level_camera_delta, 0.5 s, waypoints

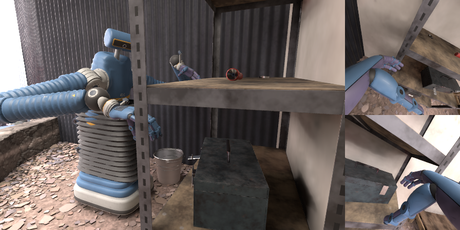R -87 217 650, 54 84 -7, 63 -45 -63, 100, tips 15 -16 141, 23 98 143, 6 99 142, -10 100 137. L 106 34 1317, -8 48 -87, -94 -32 -10, 116, tips 15 27 139, 23 -111 142, 6 -111 142, -11 -111 137. Camera 454, 0 20 98, 100 1 0

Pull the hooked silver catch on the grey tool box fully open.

R562547476480471517501t500500500i500500500m500500500r500500500 L500500500500500500500
